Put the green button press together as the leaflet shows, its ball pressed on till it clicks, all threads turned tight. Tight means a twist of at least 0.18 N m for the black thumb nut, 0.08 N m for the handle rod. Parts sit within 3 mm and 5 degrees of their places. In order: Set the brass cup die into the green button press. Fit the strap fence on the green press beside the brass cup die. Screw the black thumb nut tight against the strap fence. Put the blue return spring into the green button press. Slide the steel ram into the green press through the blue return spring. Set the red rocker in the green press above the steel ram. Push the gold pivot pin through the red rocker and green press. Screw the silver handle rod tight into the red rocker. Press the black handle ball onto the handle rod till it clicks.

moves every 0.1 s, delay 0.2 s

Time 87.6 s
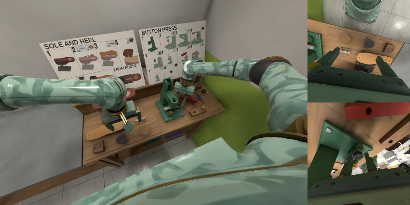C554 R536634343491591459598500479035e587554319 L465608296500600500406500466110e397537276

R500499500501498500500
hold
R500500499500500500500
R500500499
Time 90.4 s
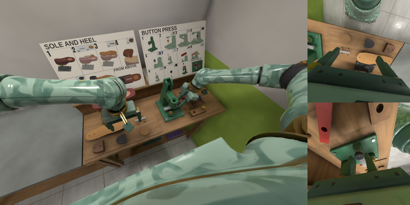C554 R535634344462591483541500409034e601552310 L465608297500600501406500466110e397537276

R502500497500445500500e467504521
R502499498500453500500
R502499499500468499500
R501500500500491499484
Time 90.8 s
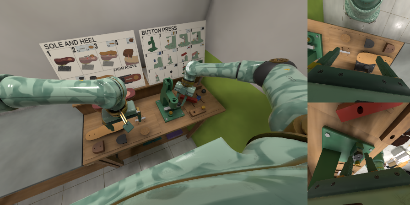C554 R536634343485591460594501467034e588554318 L465608296500600500406500466110e397537276

R500500500501523499500
R499500500501548500500
R499500500500558500500
R499500502499560500500e534491478
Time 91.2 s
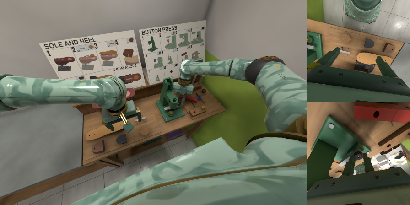C554 R536634343485591461593500463026e592554316 L465608296500600500406500466110e397537276

R499500503500561499500
R499499503500559499500
R499498503500556500500
R499498503500552501500
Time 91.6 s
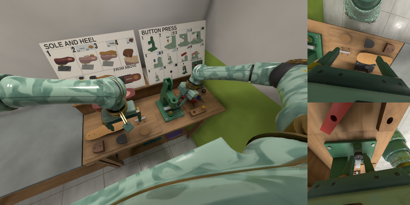C554 R535635344461591486534500406027e605550307 L465608297500600501406500466110e397537277

R499498504500549501500
R500498504500546500500
R501498504500537500500
R501498504500526501508
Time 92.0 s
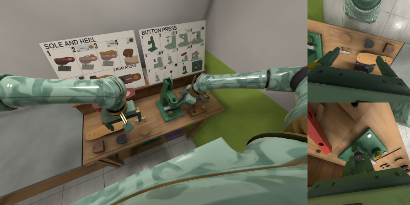C554 R535635344462591516463500407026e610549303 L465608297500600501406500466110e397537277

R501498503500504501500
R500500499499478500500e499493503
R500500497500461500500
R499499498500455500500
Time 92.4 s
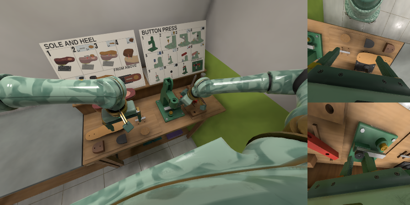C554 R535634345465591524444500417035e610549302 L465608296500600500406500466110e397537276

R499499497500453500500
R499499498500450500500
R500500497500445500500
R500499497499442500500
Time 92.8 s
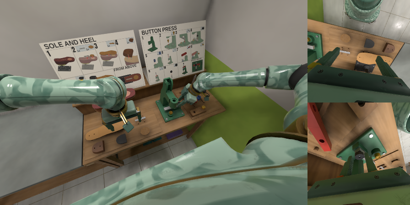C554 R535634344459591498504500400035e606549306 L465608296500600501406500466110e397537276

R501499496499441500500
R501500497500442500500e466506523
R502500498500445500500
R502499499500454500500
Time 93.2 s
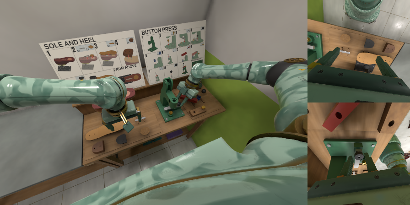C554 R536634343473591468576500435035e594553315 L465608296500600501406500466110e397537276

R501499499500469500500
R501500499500483499500
R501500499500493499500
R501500499
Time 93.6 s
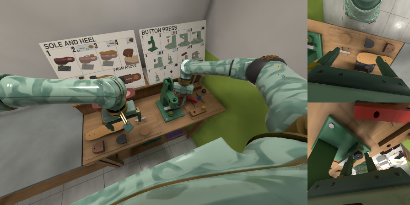C554 R536634343494591458599500487035e586554320 L465608296500600501406500466110e397537276

hold
hold
hold
R499500500501524500483
R498500500501548500500e528494486
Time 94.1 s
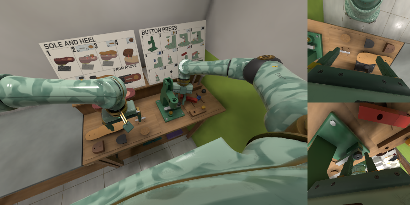C554 R536634343496591458599500490035e585554320 L465608296500600500406500466110e397537276

R499500501500559500500
R499499502500560500500
R499499502500560500500
R499499503500560500500
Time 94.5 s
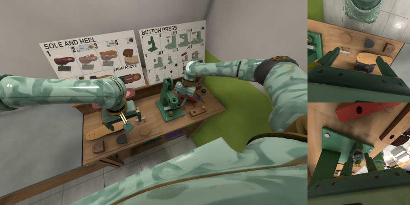C554 R535634343472591469574499433030e598552313 L465608297500600500406500466110e397537276

R499498503500556500500e522490482
R499498503500552500500
R499498503500542501500
R499498503500528501500
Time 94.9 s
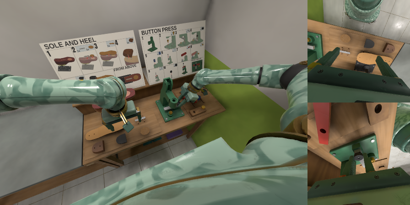C554 R535635344459591500501500400028e608549305 L465608297500600501406500466110e397537277

R500498503500518501500
R500498503500514500500
R501498503500514500500
R500500500500498500500
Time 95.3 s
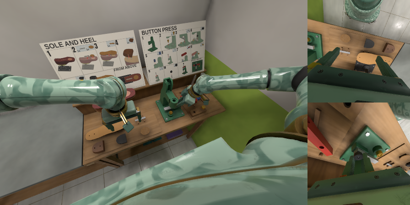C554 R535635344461591515464500407026e610548303 L465608297500600501406500466110e397537277

hold
hold
hold
hold
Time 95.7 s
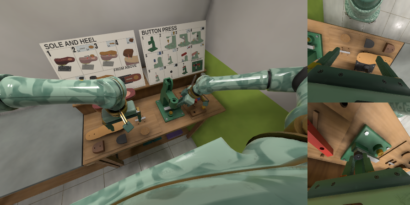C554 R535635344461591515463499407025e610548303 L465608297500600500406500466110e397537276

R501500500500507500500
R501500500500513500500
R501500500500517500500
R501500501500518500500
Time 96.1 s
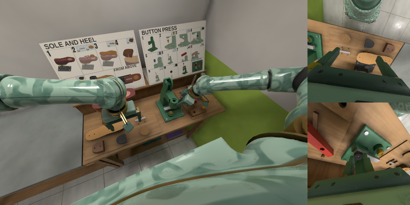C554 R535635344462591519456500410026e610549302 L465608297500600501406500466110e397537277

R501500500500516500500
R501500500499512500500
R500500500499508500500
R500500501500506500500
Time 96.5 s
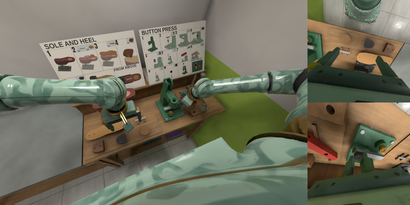C554 R535635344467591526439500421027e610549302 L465608297500600501406500466110e397537277

R500500501500504500500
hold
hold
R500500500500485500510
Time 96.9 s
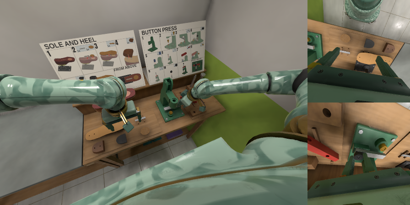C554 R535635345468591527435500424027e610550302 L465608297500600501406500466110e397537277

R500500499500470500508
R500500498500464500500
R499498499500467500500
R499499499500475500500
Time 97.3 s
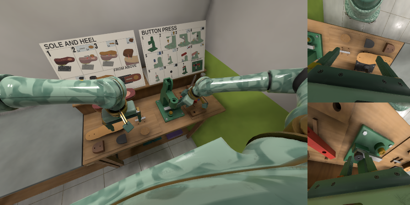C554 R535635344461591515463500407035e610549303 L465608297500600500406500466110e397537276

R499499499500484500500
R499500499500492500500
R500499499500498500483
R500499500500507500500
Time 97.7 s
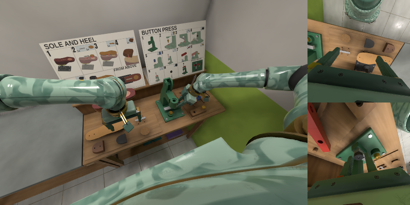C554 R535635344458591505488500401035e608549304 L465608297500600501406500466110e397537276

R500500500500515500500
R500500501500517500500
R501499500500513500500
R501499500500509500500
